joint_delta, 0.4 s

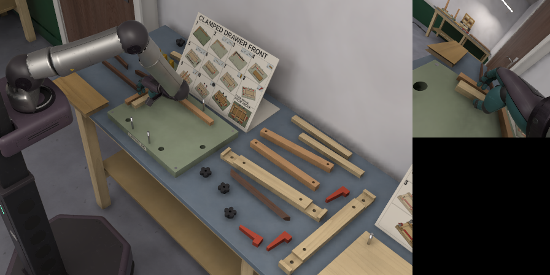R joints 36 72 18 84 -139 -64 33, 487 2 56, 0 42 -91, 0 91 42, 32, tips 15 23 125, 24 70 126, 6 69 125, -10 42 58, -21 40 53. Torso joints 830. Base. Camera -402 -1351 1440, 47 53 -71, 74 -67 0

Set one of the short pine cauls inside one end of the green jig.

R490497504511509514498501t500500500i500499500m500499500r500500502l500500501 B500500500
